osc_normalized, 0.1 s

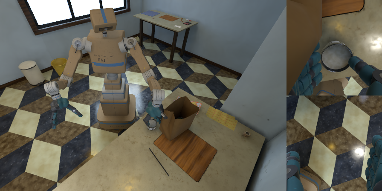R 647 -251 47, 39 24 -89, 42 -91 -6, 156, tips 0 -96 181, 43 93 184, 14 93 184, -14 93 184, -43 93 184. L 680 408 76, 4 -6 -100, 59 -80 7, 63, tips 0 47 180, 43 -42 183, 14 -42 183, -14 -42 183, -43 -42 183. Camera 1305 304 972, -71 3 -71, 1 100 3

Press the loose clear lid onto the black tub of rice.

[0.003, 0.002, -0.001, 0.000, 0.000, 0.000, -1.00, 0.000, 0.000, 0.000, 0.000, 0.000, 0.000, 0.000, 0.000, 0.000, 0.000, 0.000, 0.000, 0.000, 0.000, 0.000, 0.003, 0.002, -0.003, 0.000, 0.000, 0.000, 0.39, 0.000, 0.000, 0.000, 0.000, 0.000, 0.000, 0.000, 0.000, 0.000, 0.000, -0.006, 0.000, 0.000, 0.000, 0.000]
